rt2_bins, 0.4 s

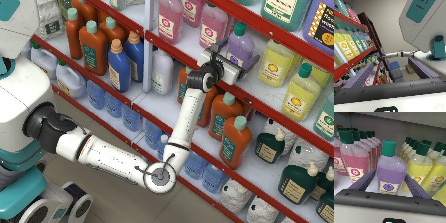R 653 -455 1104, 95 2 -33, 2 -100 0, 106. L 310 90 1307, -5 -100 -7, -98 6 -20, 128. Camera -413 -913 2397, 47 32 -83, 62 -79 5

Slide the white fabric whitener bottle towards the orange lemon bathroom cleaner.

0 105 128 130 128 137 129 43 128 128 128 128 128 128 0
